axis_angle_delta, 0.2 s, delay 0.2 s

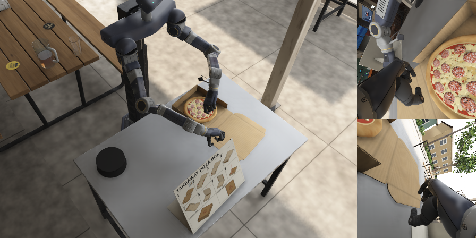R 749 -136 896, 54 1 -84, 32 92 22, 28, tips 16 17 107, 16 76 108, 6 44 74, -10 40 66, -21 39 60. L 578 8 927, 35 6 -94, -17 99 0, 19, tips 16 -23 106, 17 -69 107, 6 -44 73, -10 -40 65, -22 -39 59. Base. Camera 1209 -1069 2389, -39 48 -79, 74 67 4

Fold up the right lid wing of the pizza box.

right position: 0.1 0.0 -0.9; rotation: 0.95 -0.32 -0.01 3.4; thumb: 0.0 0.0 0.0; index: 0.0 0.0 0.0; middle: 0.0 0.0 0.0; ring: 0.0 0.0 0.0; little: 0.0 0.0 0.0
left position: -6.4 -6.9 -0.3; rotation: -0.07 0.68 -0.73 7.7; gripper: 1.6; thumb: 0.1 -0.3 0.0; index: 0.0 0.2 0.0; middle: 0.0 0.0 0.0; ring: 0.0 0.0 0.2; little: 0.0 0.0 0.1
base: 0.0 0.0 0.0
